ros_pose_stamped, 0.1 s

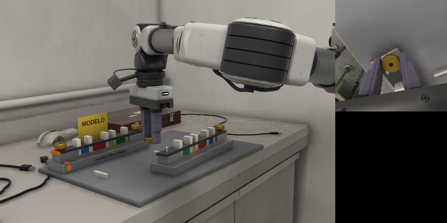R 609 252 101, 1 0 -100, 99 -14 0, 27. Camera -52 834 317, 71 -68 -18, -69 -72 -2
pose: {position: {x: 0.6091, y: 0.2523, z: 0.1006}, orientation: {x: 0.753, y: 0.658, z: 0.003, w: 0.001}}
gripper: {position: 0.0270}

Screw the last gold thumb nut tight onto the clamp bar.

pose: {position: {x: 0.5979, y: 0.2444, z: 0.1054}, orientation: {x: 0.638, y: 0.770, z: 0.003, w: 0.000}}
gripper: {position: 0.0184}
